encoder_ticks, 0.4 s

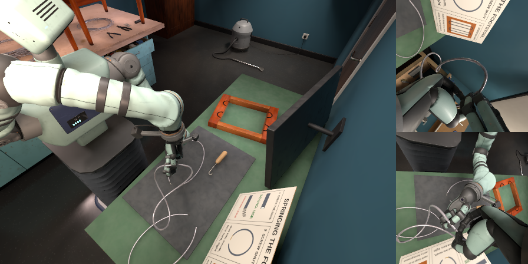R joints 143 19 -130 74 -43 68 85, 508 20 348, 44 -45 -77, -37 69 -62, 0, tips 17 31 91, 17 42 92, 6 36 58. L joints 23 12 -17 112 -104 40 -66, 485 1 350, 26 -56 79, -38 69 62, 0, tips 13 -33 91, 16 -42 92, 5 -38 53. Torso joints 262. Base. Camera 720 -182 834, -37 54 -76, 82 58 1
3671,2260,565,2889,1555,2817,3013,0,17,31,91,17,42,92,6,36,58,2313,2186,1856,3319,867,2498,1299,0,13,-33,91,16,-42,92,5,-38,53,262,0,0,2048

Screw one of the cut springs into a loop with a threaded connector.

3674,2248,592,2867,1480,2881,3004,0,18,42,85,19,33,84,6,37,56,2311,2181,1841,3327,905,2432,1296,0,16,-45,84,19,-30,82,5,-38,53,262,0,0,2048
